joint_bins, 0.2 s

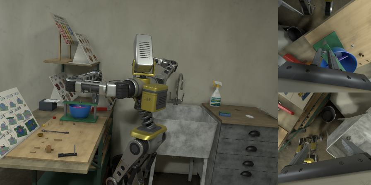R joints 3 114 22 116 -57 99 -147, 308 -349 299, 0 0 -100, 0 -100 0, 110. L joints 90 34 -81 113 -86 98 -111, 379 97 158, 0 0 -100, 19 98 0, 22. Torso joints 417. Base. Camera -757 1244 580, 54 -82 -20, -82 -56 9

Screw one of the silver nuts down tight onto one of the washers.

128 128 128 128 128 128 128 255 129 128 128 128 128 128 210 51 127 128 128 128
